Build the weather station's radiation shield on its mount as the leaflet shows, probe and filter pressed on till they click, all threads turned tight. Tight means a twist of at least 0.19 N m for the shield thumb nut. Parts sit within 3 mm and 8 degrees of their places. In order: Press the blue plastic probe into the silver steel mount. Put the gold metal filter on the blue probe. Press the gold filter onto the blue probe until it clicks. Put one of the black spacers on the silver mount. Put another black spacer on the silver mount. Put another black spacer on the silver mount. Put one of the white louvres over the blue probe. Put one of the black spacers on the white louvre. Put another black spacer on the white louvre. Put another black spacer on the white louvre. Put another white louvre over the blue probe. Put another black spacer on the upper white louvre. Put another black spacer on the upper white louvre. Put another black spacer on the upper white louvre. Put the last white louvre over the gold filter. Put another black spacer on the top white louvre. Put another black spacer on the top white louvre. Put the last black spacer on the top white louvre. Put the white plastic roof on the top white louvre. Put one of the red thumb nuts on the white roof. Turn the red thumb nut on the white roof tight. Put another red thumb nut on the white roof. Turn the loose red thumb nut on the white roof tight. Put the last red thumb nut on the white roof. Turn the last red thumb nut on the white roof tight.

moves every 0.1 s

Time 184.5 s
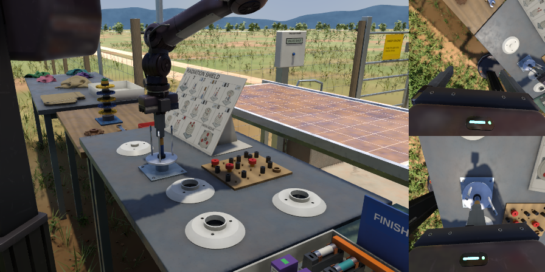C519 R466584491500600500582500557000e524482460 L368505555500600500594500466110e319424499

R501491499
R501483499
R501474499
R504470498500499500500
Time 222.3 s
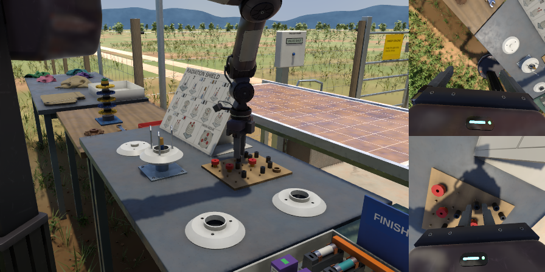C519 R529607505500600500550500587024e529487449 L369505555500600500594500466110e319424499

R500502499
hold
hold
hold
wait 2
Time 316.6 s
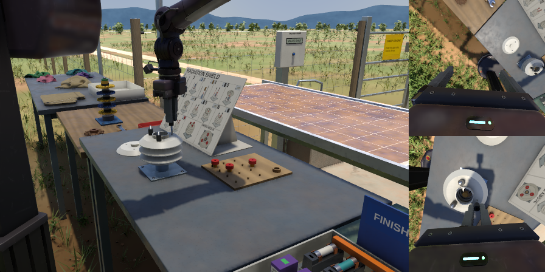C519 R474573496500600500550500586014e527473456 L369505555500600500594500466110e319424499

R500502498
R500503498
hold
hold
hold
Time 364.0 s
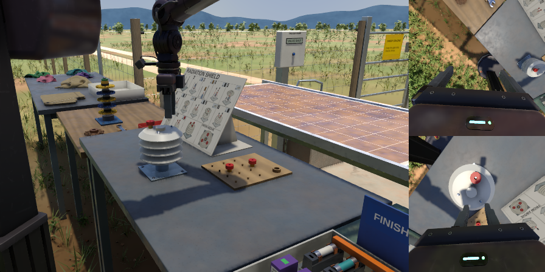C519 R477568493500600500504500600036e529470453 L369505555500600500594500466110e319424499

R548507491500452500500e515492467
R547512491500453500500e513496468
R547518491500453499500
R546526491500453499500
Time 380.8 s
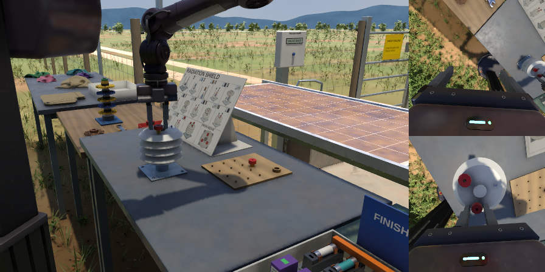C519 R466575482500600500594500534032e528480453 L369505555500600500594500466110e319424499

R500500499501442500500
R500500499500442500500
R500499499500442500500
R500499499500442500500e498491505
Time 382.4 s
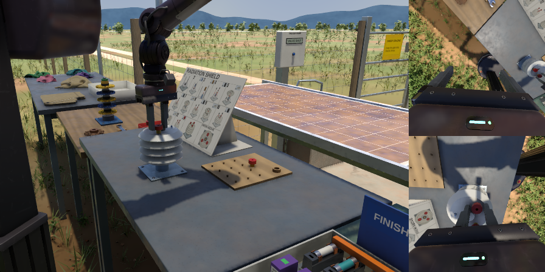C519 R466575482500600500428500430032e524466460 L368505555500600500594500466110e319424499

R500499498500442501500
R500499499500442501500e501500499
R501500499500442500500
R501500499500442500500
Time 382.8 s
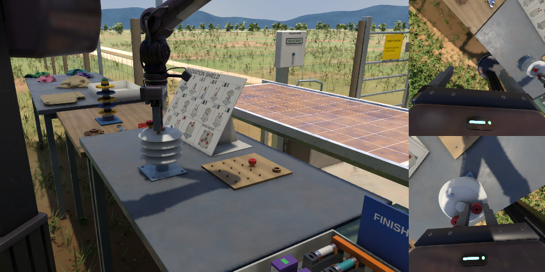C519 R466575482500600500509500400032e525465460 L369505555500600500594500466110e319424499

R500500499500446500468
R499499499500467500500
R500499499500489500500
hold
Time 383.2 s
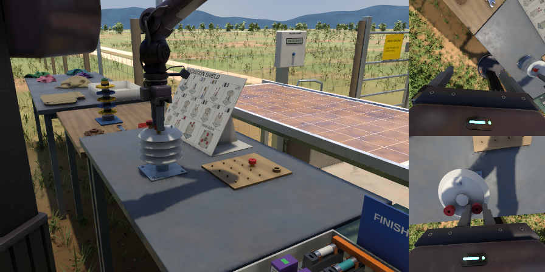C519 R466575482500600500548500412025e523463461 L368505555500600500594500466110e319424499

hold
hold
R500500499501525500500
R500500499501549500500
R500500499500557500500
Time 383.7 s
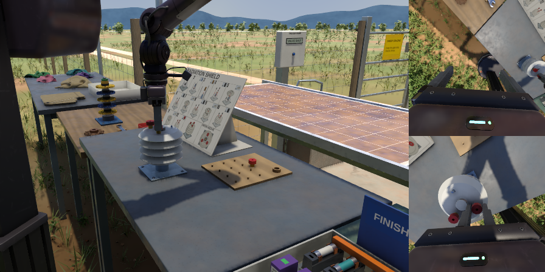C519 R466575482500600500502500400025e525466460 L369505555500600500594500466110e319424499

R500500499500558500500e502508498
R500500499500558500500
R500500499500558500500
R500500499500558500500
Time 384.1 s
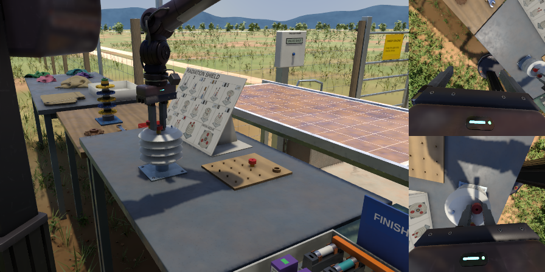C519 R466575482500600500424500435025e526470458 L369505555500600500594500466110e319423499

R500500499500559500500e502508498
R500500498500558500500
R500500498500558500500
R500500498500558500500
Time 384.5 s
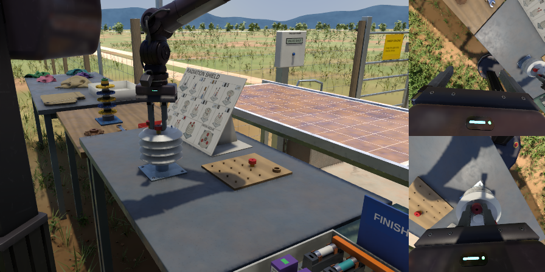C519 R466575482500600500402500519025e527474455 L369505556500600500594500466110e319424499

R500500498500558500500e499506499
R500500499500558500500
R500500499500558500500
R500500499500558500500
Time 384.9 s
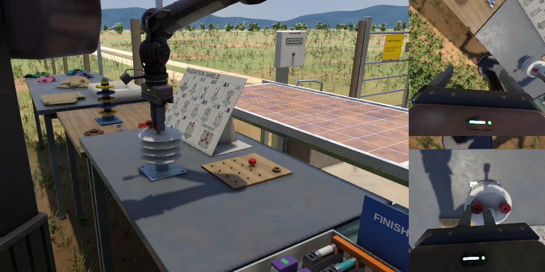C519 R466575482500600500453500588025e528477454 L369505555500600500594500466110e319424499

R500500499500558500500e500506499
R500500499500558500500
R500500499500558500500
R500500499500558500500e500500501
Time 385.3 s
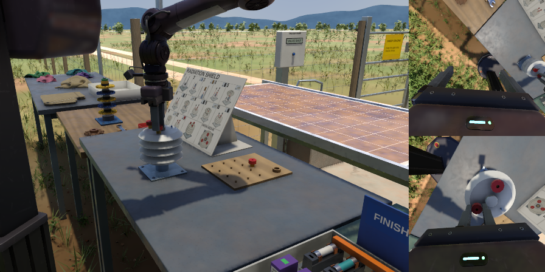C519 R466575482500600500539500592025e529480453 L369505555500600500594500466110e319424499

R500500499500558500500e499494504
R500500499500558500500
R500500499500558501500
R500500499500558501500e501504497
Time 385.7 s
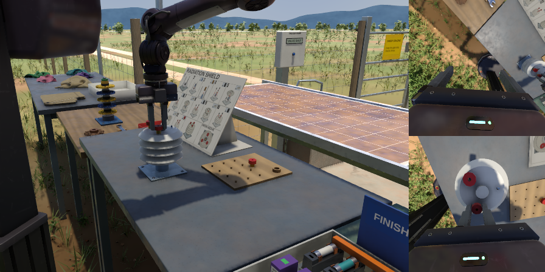C519 R466575482500600500596500528025e528481453 L368505555500600500594500466110e319424499

R500500499500554500510
R500500499500534500507
hold
hold
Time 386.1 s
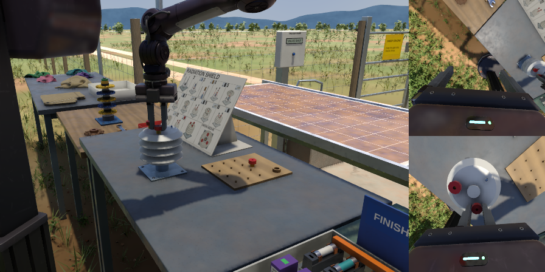C519 R466575482500600500599500487025e528482453 L369505555500600500594500466110e319424499

hold
hold
R500499498500496501500
R500499498500476500500
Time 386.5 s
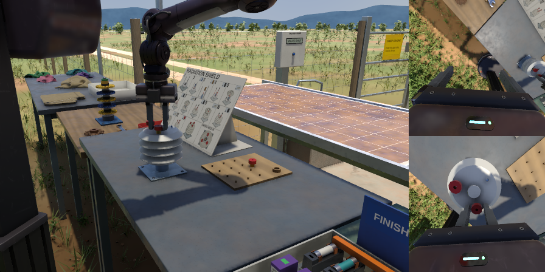C519 R466575482500600500600500495032e529482452 L369505556500600500594500466110e319424499

R500499499500454500500
R500499499500444500500e498494504
R500500499500442500500
R500500499500441500500e499490505
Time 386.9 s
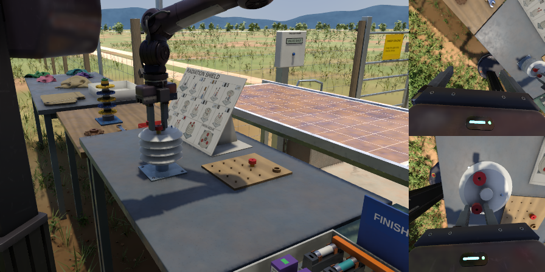C519 R466575482500600500570500571032e528480453 L369505555500600500594500466110e319424499

R500500499500442500500
R500499499500442500500
R500499498500442500500
R500499498500442501500e499490503
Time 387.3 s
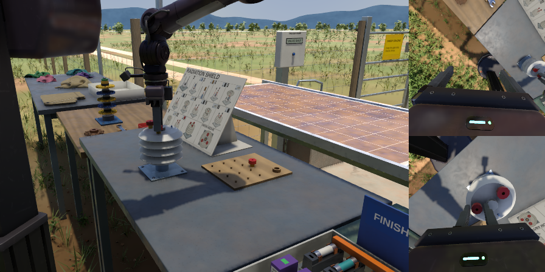C519 R466575482500600500488501599032e528477455 L369505555500600500594500466110e319424499

R500500499500442501500
R500500499501442500500
R500499499501442500500
R500499499500442500500e497491506
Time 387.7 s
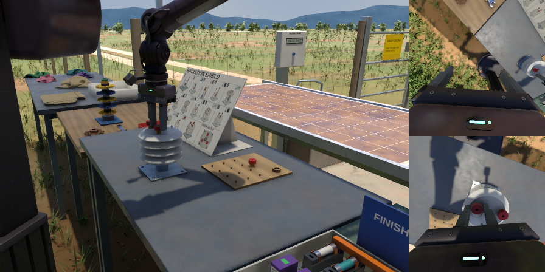C519 R466575482500600500416500554032e527473456 L369505555500600500594500466110e319424499

R500500499500442500500
R501500499500442500500
R500499498500442500500e496491506
R500499499500442500500
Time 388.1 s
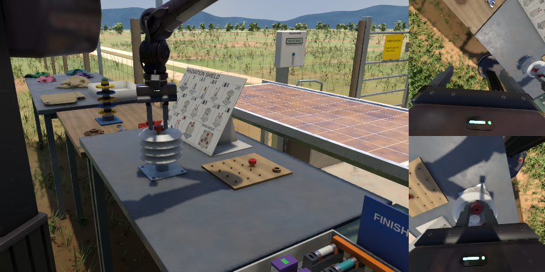C519 R466575482500600500405500468032e526469458 L369505555500600500594500466110e319423499

R500500499500442500500e496490505
R500500499500442500500
R500499499500442501500e500498500
R500499498500442501500
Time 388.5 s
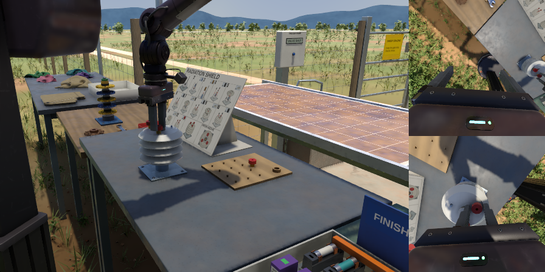C519 R466575482500600500465500406032e525466460 L368505556500600500594500466110e319424499

R501500498500442500500e499500501
R501500499500442500500e501502499
R500499499500446500468
R500499499500467500500
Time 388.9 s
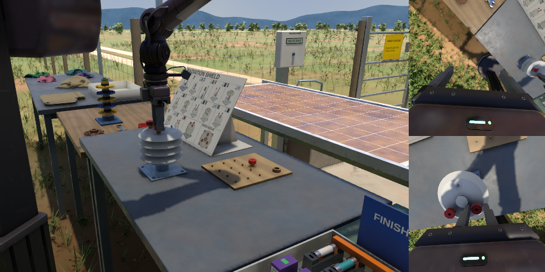C519 R466575482500600500544500410032e524465460 L369505555500600500594500466110e319423499

R500500499500489500500
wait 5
R500500498
hold
hold
R500500498500525500500
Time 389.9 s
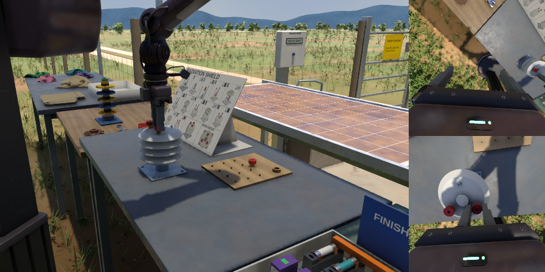C519 R466575482500600500548500412025e524465460 L369505556500600500594500466110e319423499

R500500498500549500500
R500500498500557500500
R500500498500558500500
R500500498500558500500
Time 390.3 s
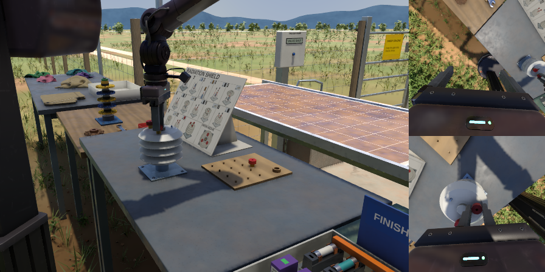C519 R466575482500600500469500405025e526470458 L369505555500600500594500466110e319424499

R500500498500558500500e502508497
R500500498500558500500
R500500498500558500500
R500500498500558500500
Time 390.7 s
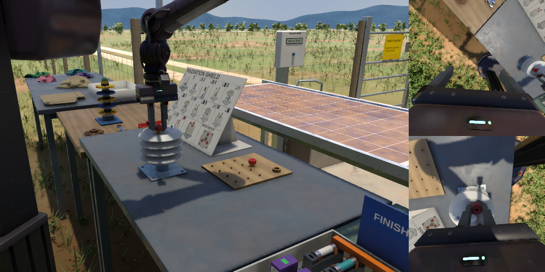C519 R466575482500600500407500464025e527474456 L368505555500600500594500466110e319424499

R500500498500558500500e500507498
R500500498500559500500
R500500498500559500500
R500500498500558500500e500508498
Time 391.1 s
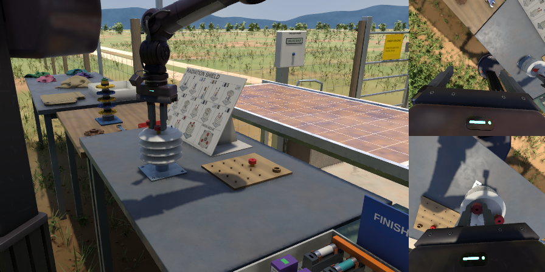C519 R466575482500600500414500550025e528477454 L368505556500600500594500466110e319424499

R500500498500558500500
R500500498500558500500e501506498
R500500498500558500500
R500500498500558500500e500500501
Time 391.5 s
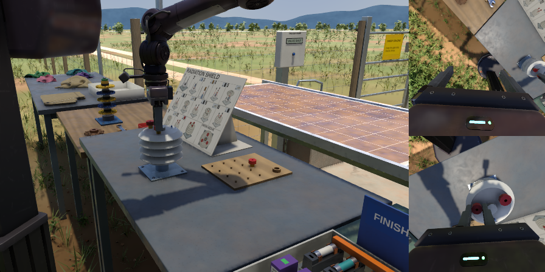C519 R466575482500600500484500599025e529480453 L368505556500600500594500466110e319424499

R500500498500558500500e500495503
R500500498500558500500
R500500498500558500500e500505499
R500500498500558500500e500498502
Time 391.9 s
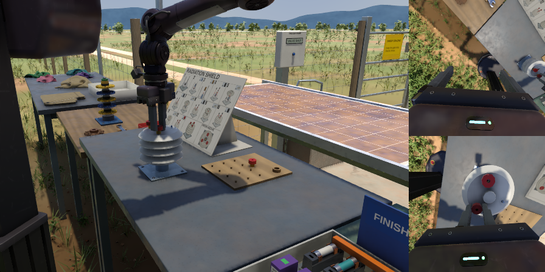C519 R466575482500600500567500574025e528481453 L368505556500600500594500466110e319424499

R500500498500558500500e500495503
R500500498500558500500
R500500498500554500510
R500500498500533500507
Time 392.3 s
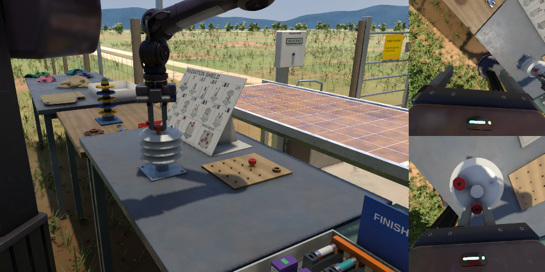C519 R466575482500600500600500497025e528481453 L369505556500600500594500466110e319424499

R500500498500511500500e500499501
hold
R500500499500496500500
R500500499500475500500
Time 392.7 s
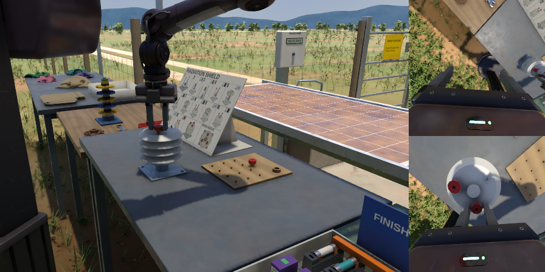C519 R466575482500600500599500489032e528481453 L369505555500600500594500466110e319424499

R500499500500453501500
R500499499500444501500e499491503
R500500498500442500500
R500499499501442500500
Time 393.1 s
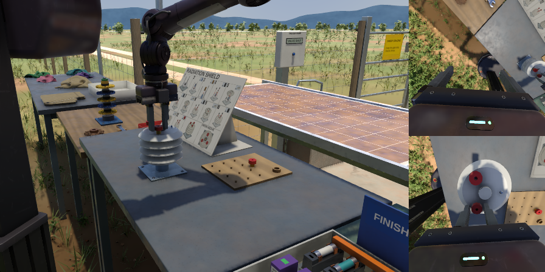C519 R466575482500600499577500564032e528478454 L369505555500600500594500466110e319424499

R500499499501442500500e498491504
R500499499500442500500
R500500499500442500500
R500500499500442500500
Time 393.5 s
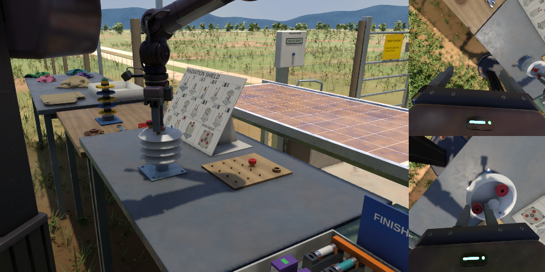C519 R466575482500600500499500600032e527475455 L368505555500600500594500466110e319424499

R500499499501442500500e498490505
R500499499500442500500
R500499499500442500500
R500500499500442500500e497492505
